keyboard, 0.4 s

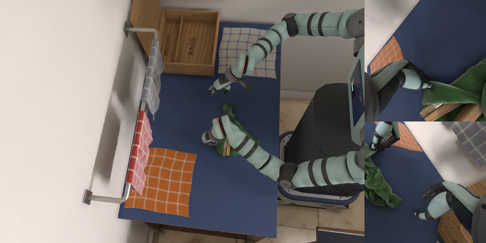R 46 1298 663, 1 100 0, -99 1 -13, 32, tips 13 17 105, 18 62 105, 4 62 105. L 14 1339 459, 34 94 -1, 94 -34 -4, 0, tips 12 -36 105, 17 -43 106, 3 -39 106. Base. Camera 1364, -8 92 38, 100 9 0

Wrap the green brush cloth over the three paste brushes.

L> f1 z32 thumb -2 37 5 index 1 -32 4 middle 0 -30 3
